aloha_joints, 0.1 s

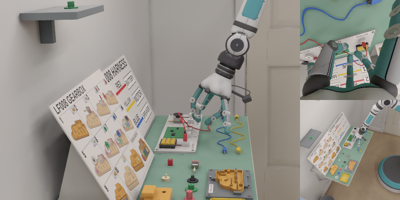R joints 0 50 107 22 -4 -28, 662 -9 79, 44 -3 -90, 89 10 44, 24, tips 0 -20 147, 112 -36 129, 12 17 146, -12 16 147, -113 -36 129. Torso joints 778. Camera 1033 1455 521, -14 -96 -24, -99 15 -4
[0.005, 0.873, 1.867, 0.387, -0.061, -0.495, 0.15, 0.000, -0.020, 0.147, 0.112, -0.036, 0.129, 0.012, 0.017, 0.146, -0.012, 0.016, 0.147, -0.113, -0.036, 0.129, 0.778]

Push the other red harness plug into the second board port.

[0.074, 0.877, 1.801, 0.148, 0.147, -0.551, 0.15, 0.000, -0.020, 0.147, 0.112, -0.036, 0.129, 0.012, 0.017, 0.146, -0.012, 0.016, 0.147, -0.112, -0.036, 0.130, 0.778]
